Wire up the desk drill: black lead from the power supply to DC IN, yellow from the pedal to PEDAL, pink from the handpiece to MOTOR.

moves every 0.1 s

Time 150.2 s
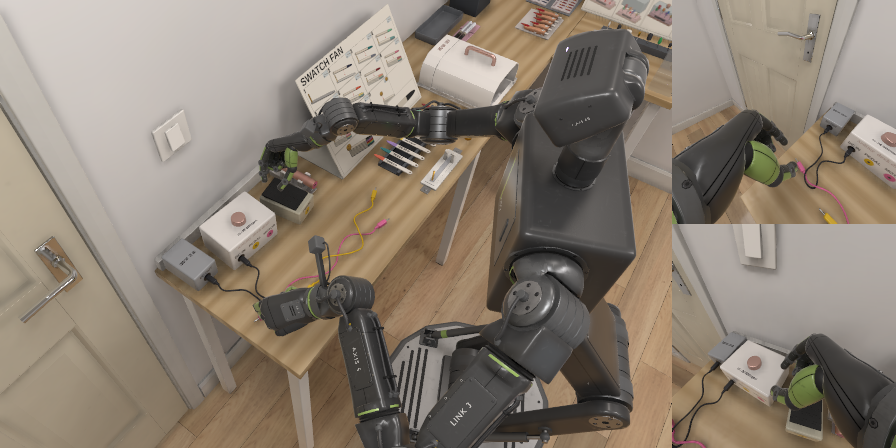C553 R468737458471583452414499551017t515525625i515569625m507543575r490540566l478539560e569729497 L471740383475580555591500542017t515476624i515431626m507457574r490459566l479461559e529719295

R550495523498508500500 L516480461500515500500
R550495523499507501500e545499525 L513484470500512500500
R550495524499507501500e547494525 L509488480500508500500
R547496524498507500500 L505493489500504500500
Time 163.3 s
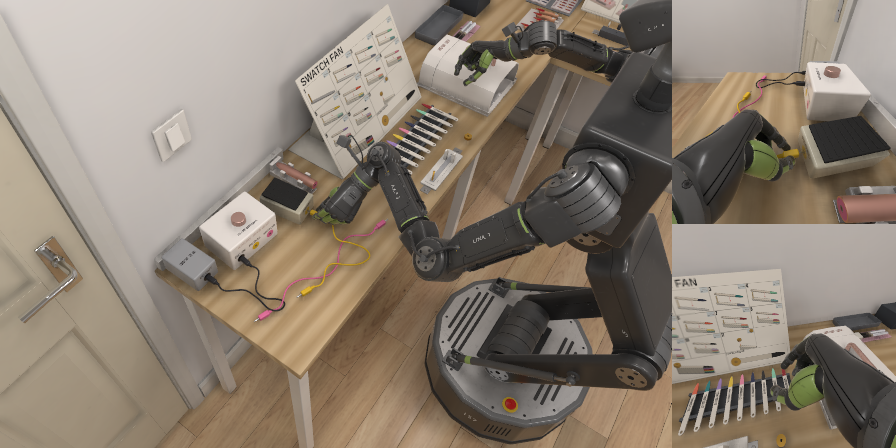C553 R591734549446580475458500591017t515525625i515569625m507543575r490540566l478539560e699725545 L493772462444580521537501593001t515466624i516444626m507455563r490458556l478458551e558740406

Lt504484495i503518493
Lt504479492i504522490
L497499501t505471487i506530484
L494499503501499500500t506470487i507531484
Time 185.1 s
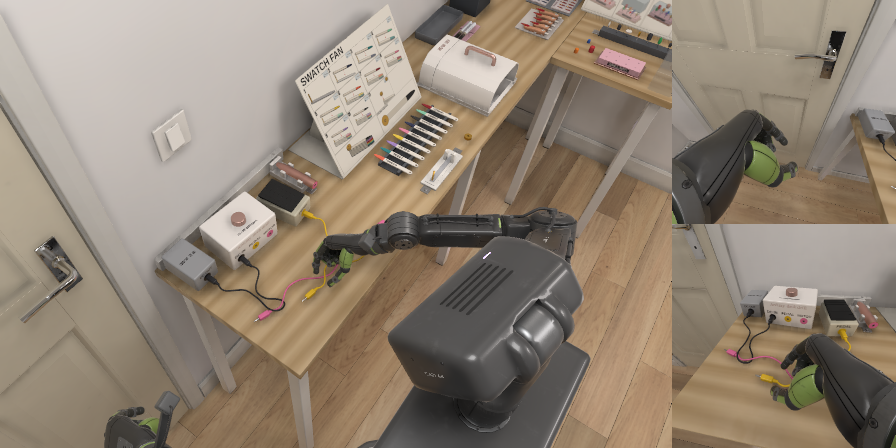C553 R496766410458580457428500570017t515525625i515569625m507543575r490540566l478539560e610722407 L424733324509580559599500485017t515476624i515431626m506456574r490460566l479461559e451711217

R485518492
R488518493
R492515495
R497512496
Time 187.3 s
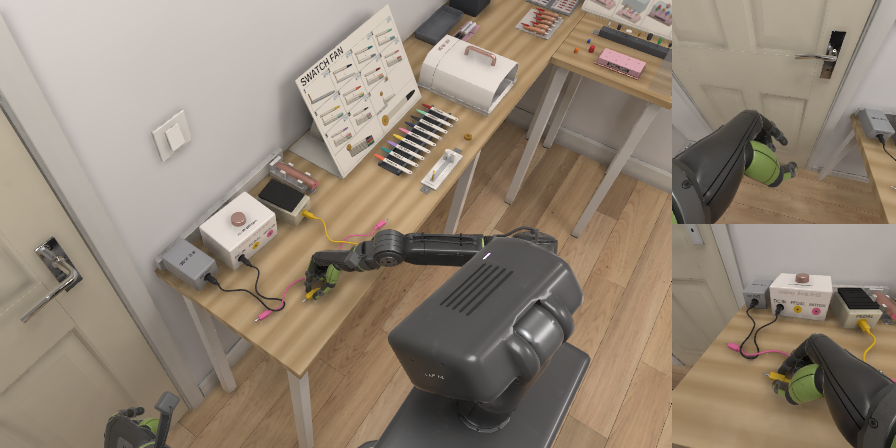C553 R490776407458580457428499570002t517534625i516557626m507544574r490541565l479539559e604731402 L424733324509580559599500485017t515476624i515431626m506456574r490460566l479461559e451711217

Rt500517494i503484493m500500497l501500497
Rt500518494i503483493m500500497r500500497l501500497
Rm500500497r500500497
Rm500500497l500500498
Rm500500497r500500497l500500498
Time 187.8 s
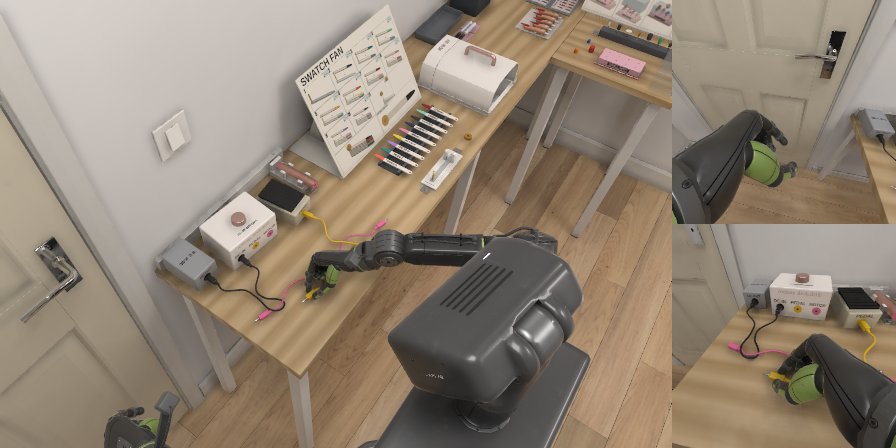C553 R490776407458580457428499570000t517535624i516556625m507544568r490540561l479539555e604731402 L424733324509580559599500485017t515476624i515431626m506456574r490460566l479461559e451711217

hold
R500497500500501500500m500500497r500501497l500501498
R500494500500503500500
R498489501500506500500t501515495i503486495m500500497r500501498l500501498
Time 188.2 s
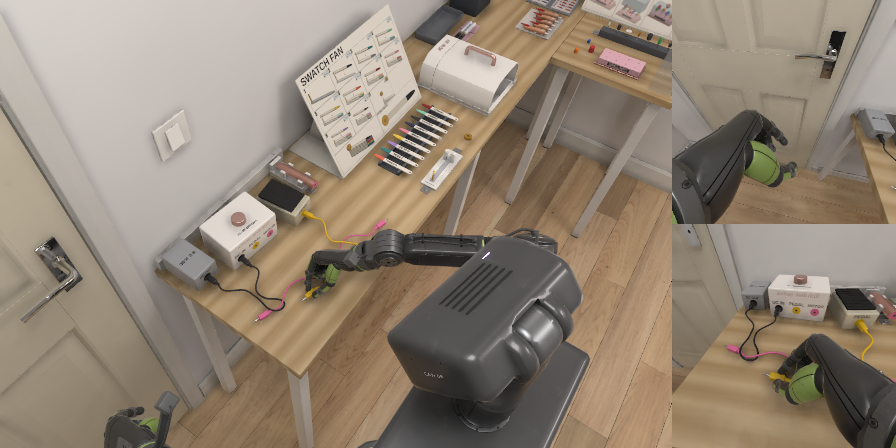C553 R490774408456580458431500572000t516535624i516556625m507544565r490541558l479540552e604732402 L423733325509580559599500485017t515476624i515431626m506456574r490460566l479461559e451711217

R497486502500509500500t500510497i501491497r500501498
R495485503500513500500t500508498i501492498m500501498l500501499
R493486505500516500500i501492497r499502499
R492487505500517500500t501509497i502490496
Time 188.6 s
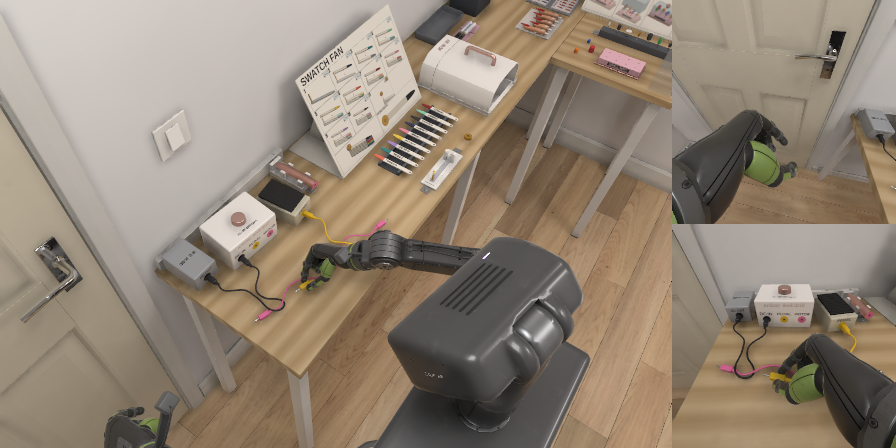C553 R487768410449580468447500585001t516535624i516557626m507545563r490543556l478541551e602738396 L423733324509580559599500485017t515476624i515431626m506456574r490460566l479461559e451711217

R492488505500518500500t501508498i501491497e482520483
R491490506500519500500t501510497i501490497
R491493506500518500500t501508498i501492498
R491495506500518500500t502510497i502490496
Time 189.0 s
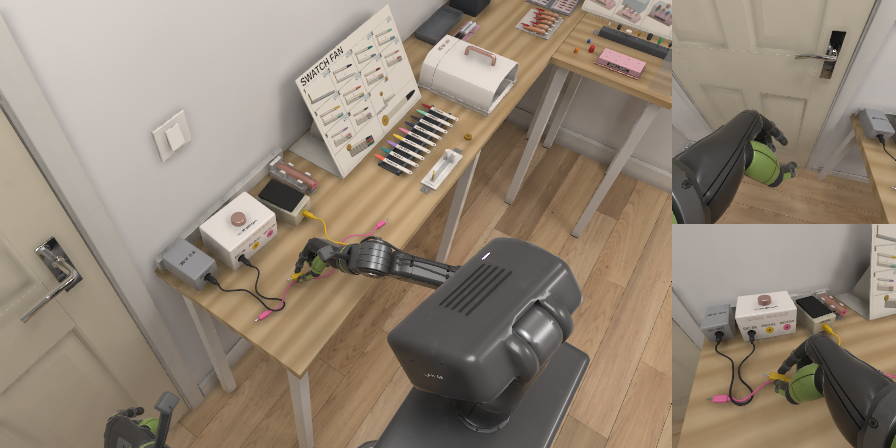C553 R483765413442580482472500596001t516535624i516557626m507545563r490543556l478541551e593747388 L423733324509580559599500485017t515476624i515431626m506456574r490460566l479461559e451711217

R491498506500519500500t501508498i501492497
R491500506501518500500t501509498i501491497
R491501506501518500500t501511497i502489497
R491501506500518500500t501509497i502491497
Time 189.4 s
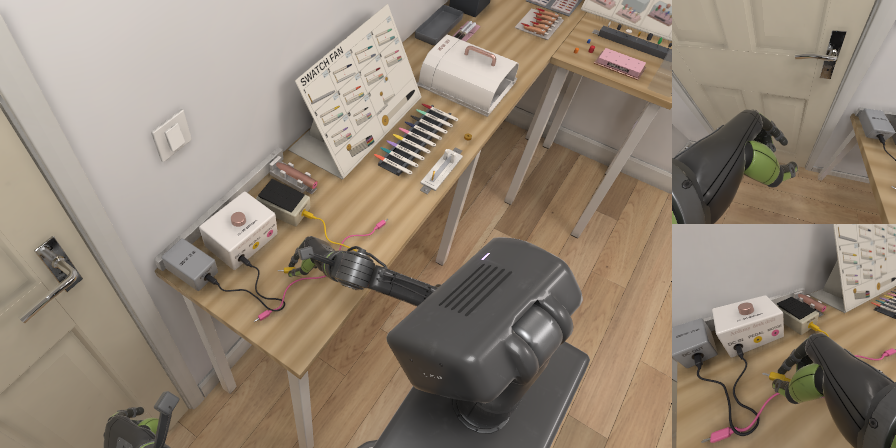C553 R479765417439580499499500600001t516535625i516557626m507545563r490543556l478541551e581753379 L423733324509580559599500485017t515476624i515431626m506456574r490460566l479461559e451711217

R490501505500519500500
R490501505500519500500t501508498i501491497e469504487
R490501506500518500500i501491497e471500496
R491500507500518500500i501492497e472497502
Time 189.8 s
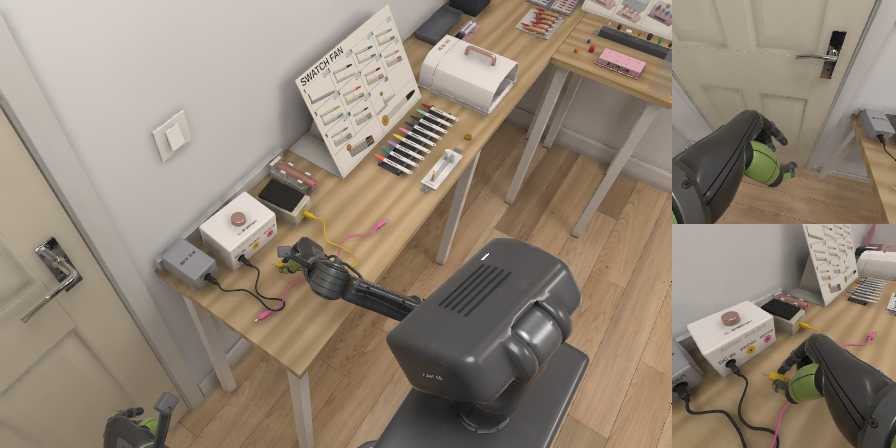C553 R474766420442580516526500596001t516534625i516557626m507545563r490543556l478541551e568755374 L423733324509580559599500485017t515476624i515431626m506456574r490460566l479461559e451711217

R491501507500518500500e472494505
R490501507500518500500e471492506
R489502507500518500500e470491506
R489503507500518500500e469490506
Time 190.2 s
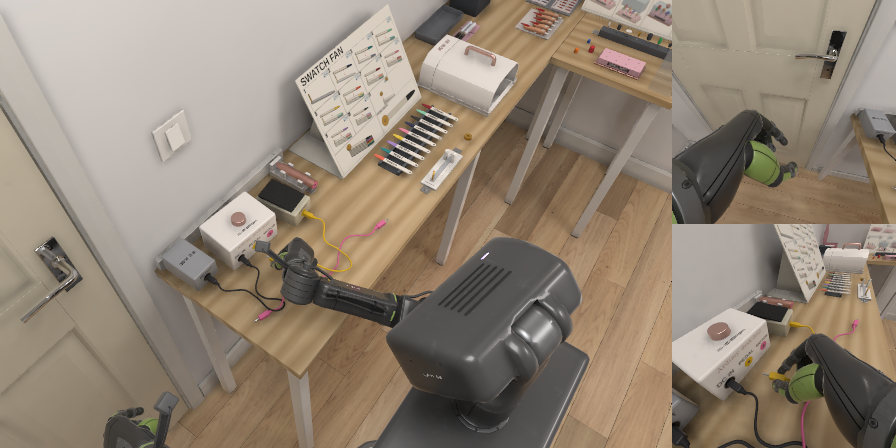C553 R469767424448580531551500586001t516535625i516557625m507545563r490543556l478541551e556752376 L423733324509580559599500485017t515476624i515431626m506456574r490460566l479461559e451711217

R489504508500518500500e468490501
R490504508500515500500
R491504507500511500500
R493503506500506500500
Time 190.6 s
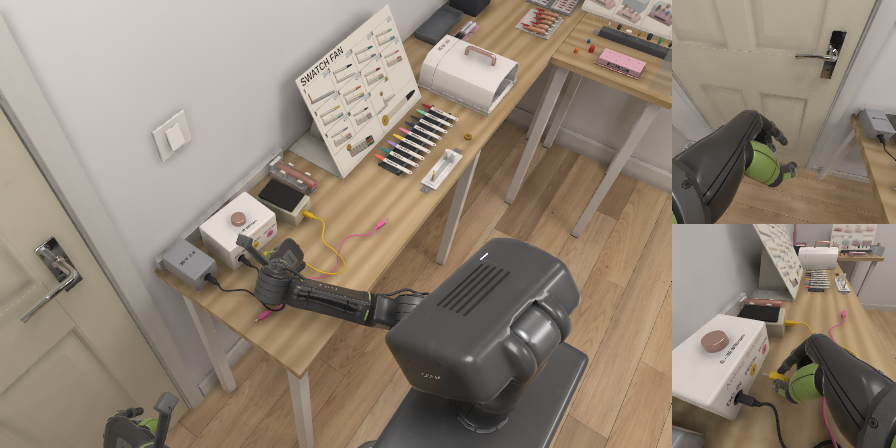C553 R465769427455580541568500574001t516535625i516557625m507545563r490543556l478541551e543749376 L423733324509580559599500485017t515476624i515431626m506456574r490460566l479461559e451711217

R495501505500503500500
R498500503
R500499502
hold
hold
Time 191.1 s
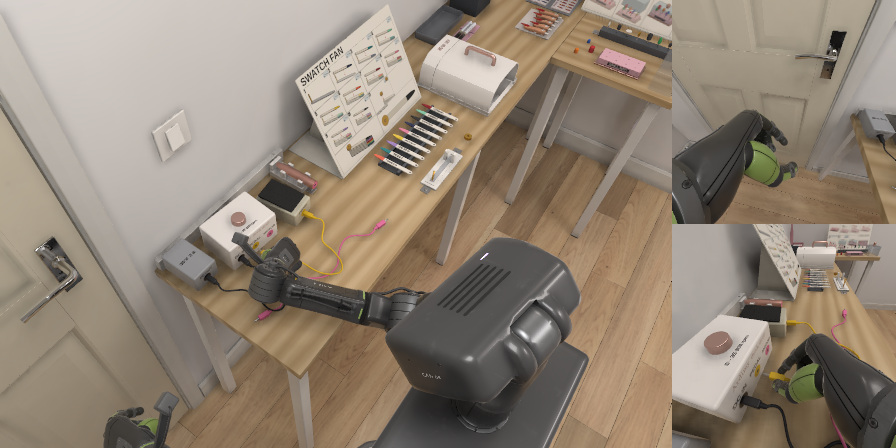C553 R464770429456580542569500573001t516535625i516557625m507545563r490543556l478541551e541747376 L423733324509580559599500485017t515476624i515431626m506456574r490460566l479461559e451711217

hold
hold
R502500501
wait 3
R501499501500501500500
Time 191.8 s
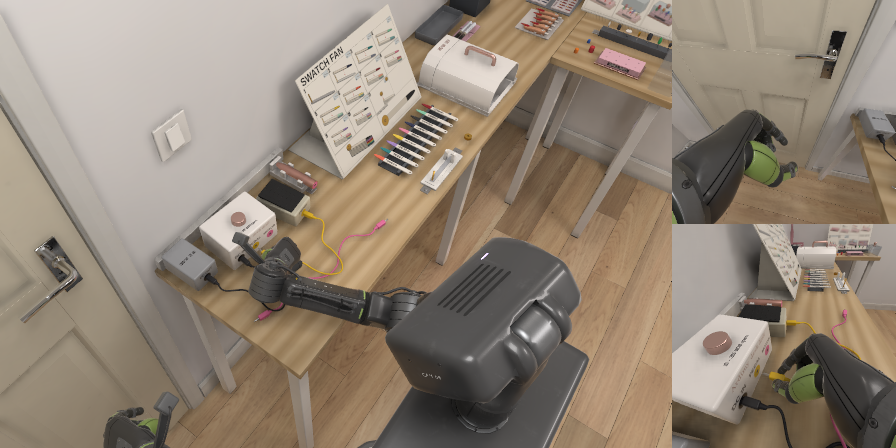C553 R464770429456580541569500573001t516535625i516557625m507545563r490543556l478541551e541747376 L423733324509580559599500485017t515476624i515431626m506456574r490460566l479461559e451711217

R500499503500503500500t502508497m500500501r500500501
R499499503500503500500
R498499503500502500500
R497499503
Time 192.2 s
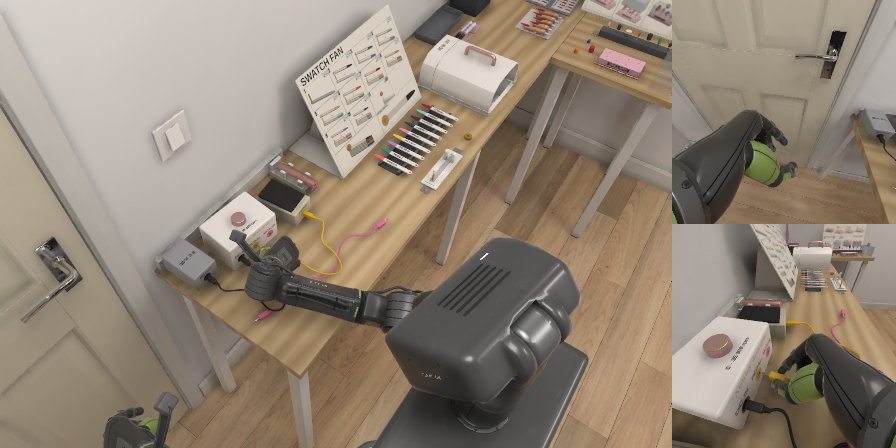C553 R463770430458580543571500570001t517535624i516557625m507545564r490543557l478541551e539746376 L423733324509580559599500485017t515476624i515431626m506456574r490460566l479461559e451711217

R497499503
R498499503
R498498503
R498498503
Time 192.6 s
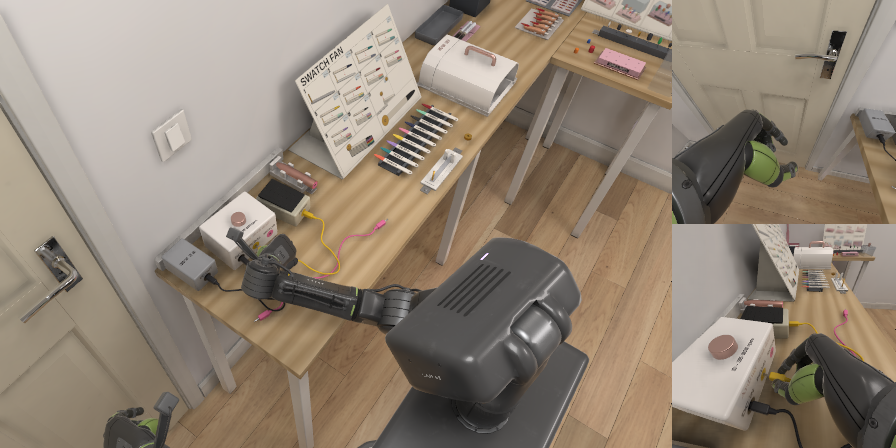C553 R462770431458580543571500570001t517535624i516557625m507545564r490543557l478541551e537745377 L423733324509580559599500485017t515476624i515431626m506456574r490460566l479461559e451711217

hold
Rt502510498i501490497m500500499r500500499
Rt503511497i502488496
Rt503513496i502487495
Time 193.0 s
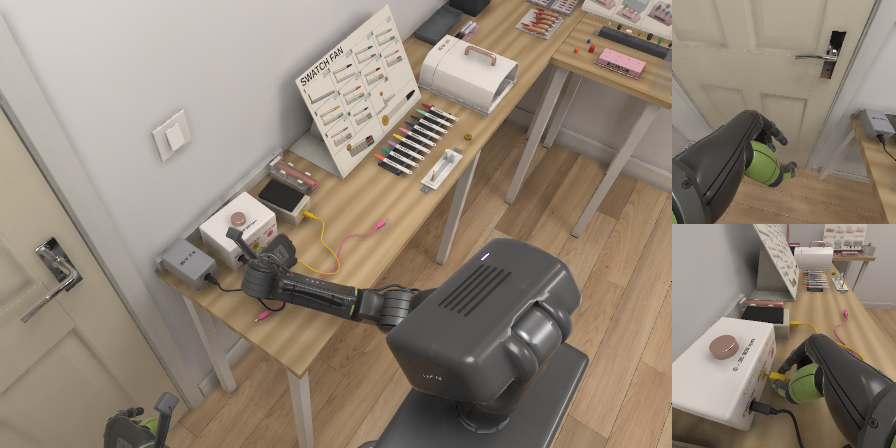C553 R461770431458580543571500570001t516535624i516557626m507545563r490543556l478541551e537745377 L423733324509580559599500485017t515476624i515431626m506456574r490460566l479461559e451711217

Rt503515495i502485494
R500499502t504519493i503481492
R498499503500501500500t505529487i506472486
R496499504500502500500t505530486i506471485
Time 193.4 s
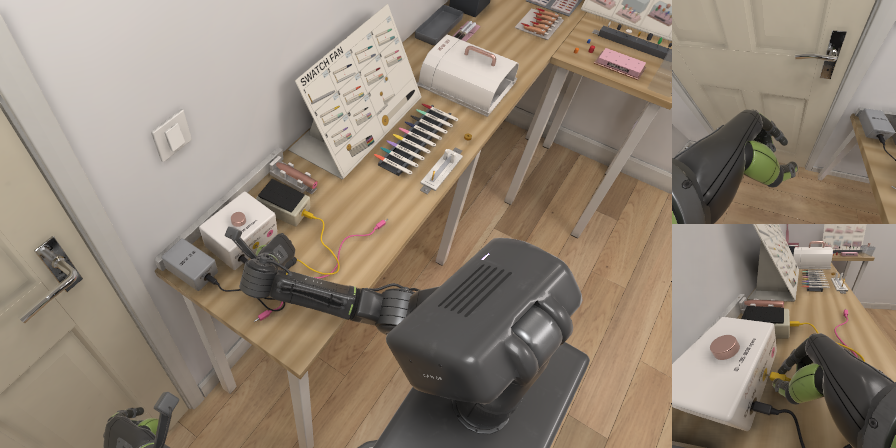C553 R461770432459580543572500569000t516536624i516557625m507545563r490543556l478541551e536744377 L423733324509580559599500485017t515476624i515431626m506456574r490460566l479461559e451711217

R495498505500502501500
R495499505
R495498505500501501500
hold
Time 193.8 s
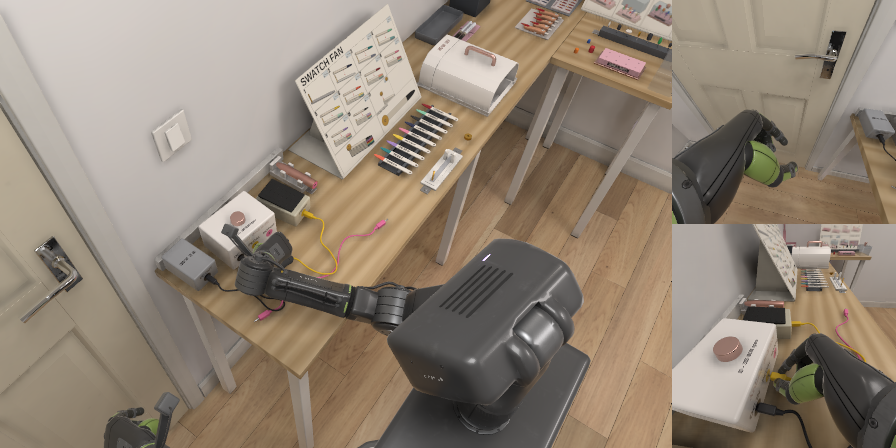C553 R460770433459580544573500568000t515537624i516557625m507545563r490543556l478541551e534743377 L424733324509580560599500485017t515476624i515431626m506456574r490460566l479461559e451711217

hold
hold
R498500504501502500500
R498501504501504500500
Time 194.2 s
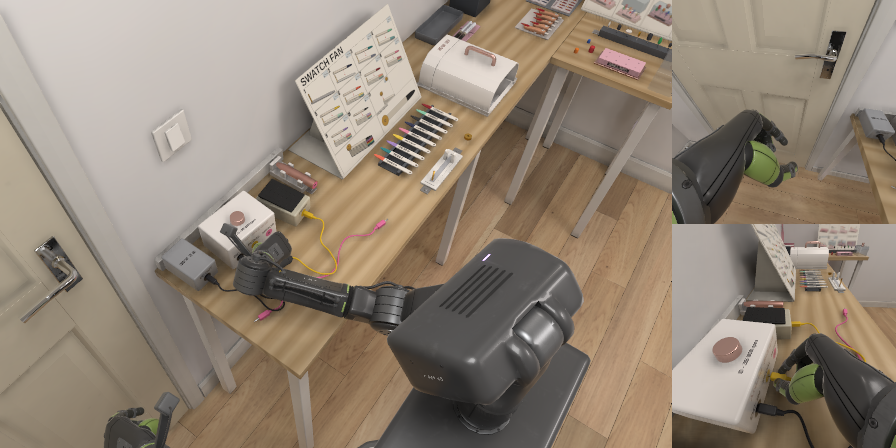C553 R459770433461580545575500566000t515537624i516557625m507545563r490543556l478541551e533742377 L424733324509580560599500485017t515476624i515431626m506456574r490460566l479461559e451711217

R497501504
R496501503500501501500t508528487
R496500503
R496499502
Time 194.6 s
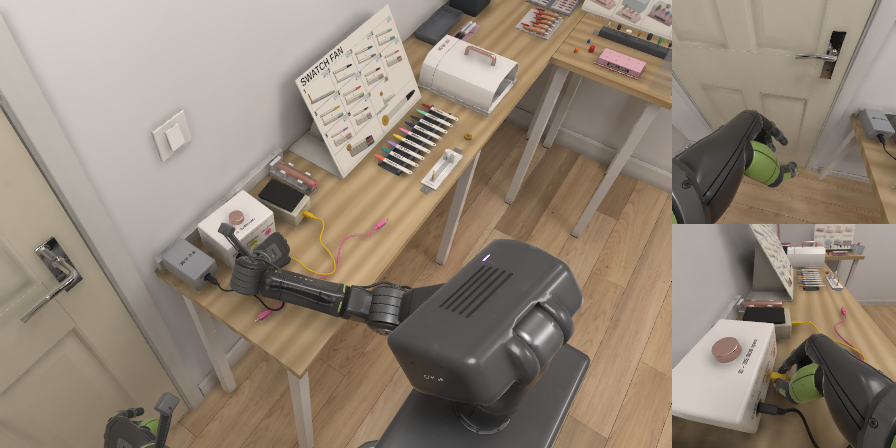C553 R458770434461580546576500565000t515537624i516557625m507545563r490543556l478541551e531741376 L424733324509580559599500485017t515476624i515431626m506456574r490460566l479461559e451711217

R497499503
R499499504
hold
hold
hold
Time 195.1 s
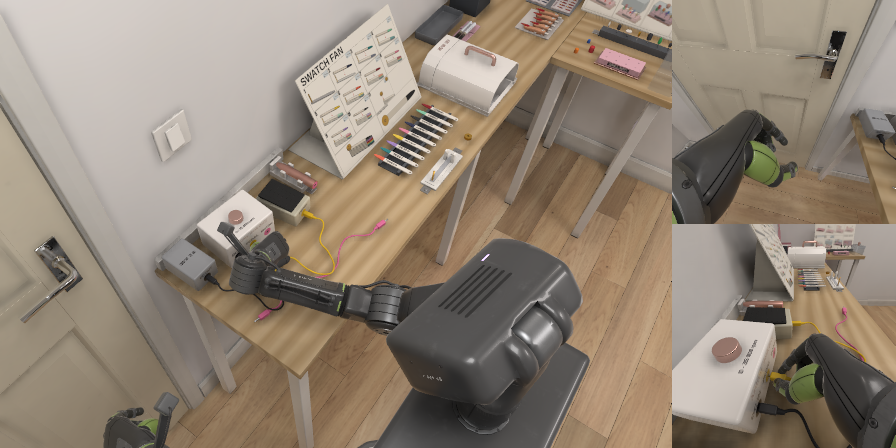C553 R458770434461580546576500565000t516537624i516557625m507545563r490543556l478541551e531741377 L423733324509580560599500485017t515476624i515431626m506456574r490460566l479461559e451711217

R498500504
R496500506
R494499508
R493499508500499500500
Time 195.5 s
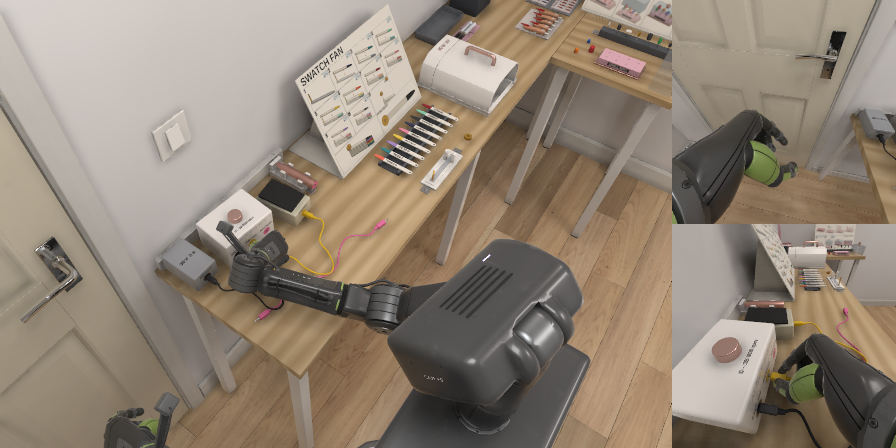C553 R457770435461580546576500565000t515537624i516557625m507545563r490543556l478541551e529740377 L424733324509580560599500485017t515476624i515431626m506456574r490460566l479461559e451711217

R493499508500498500500
R494499507
R495499506
hold
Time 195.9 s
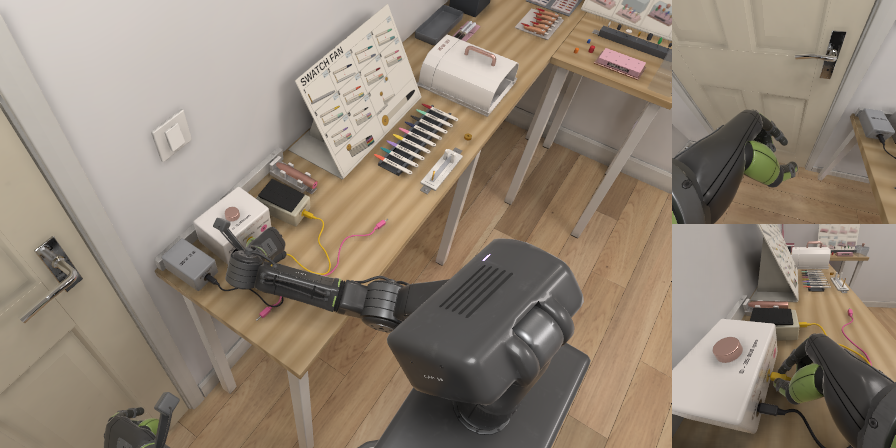C553 R456770437461580545575500566000t515537624i516557625m507545563r490543556l478541551e528739378 L423733324509580560599500485017t515476624i515431626m506456574r490460566l479461559e451711217

hold
hold
R496500502501502501500e495494503
R495500501501504501500e491490504
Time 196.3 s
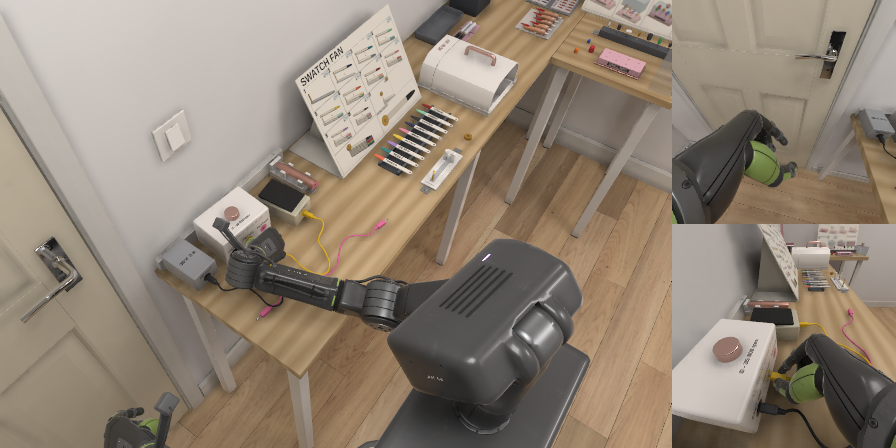C553 R455770437461580546576500565000t515537624i516557625m507545563r490543556l478541551e527738378 L424733324509580560599500485017t515476624i515431626m506456574r490460566l479461559e451711217

R495500502500503501500e492491504
R496501503500502501500t508528488e495494504
R498500504
R499499505
